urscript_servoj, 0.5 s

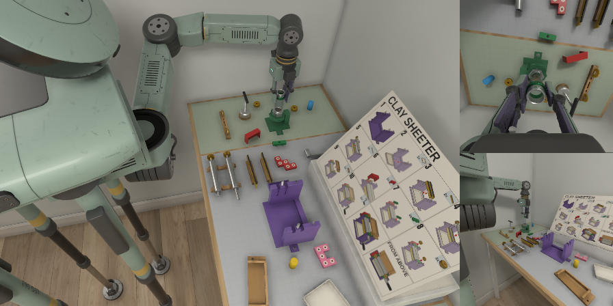R joints -69 109 88 97 71 90 -112, 713 160 138, 0 0 -100, -99 12 0, 32. Torso joints 618. Base. Camera 207 -512 877, 26 56 -79, 90 -43 -1
servoj([-1.2010, 1.8990, 1.5302, 1.7012, 1.2432, 1.5688, -1.9537])
rq_move(188)
set_torso([0.618])
set_base([0.000, 0.000, 0.0000])

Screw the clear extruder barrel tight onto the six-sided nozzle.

servoj([-1.1925, 1.7970, 1.4454, 1.7034, 1.3340, 1.6615, -0.8338])
rq_move(192)
set_torso([0.619])
